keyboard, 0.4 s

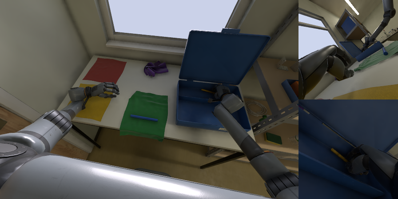R 416 658 472, 7 96 27, 27 -28 92, 14, tips 20 54 118, 27 86 125, 6 82 126, -12 33 68. L -206 624 460, 79 60 14, -59 80 -11, 22, tips 17 -28 124, 25 -66 125, 6 -66 125, -14 -66 121. Base. Head 10 56. Camera 1478, 0 83 56, 100 0 0

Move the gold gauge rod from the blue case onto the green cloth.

R> d9 r4 s3 q1 l1 x1
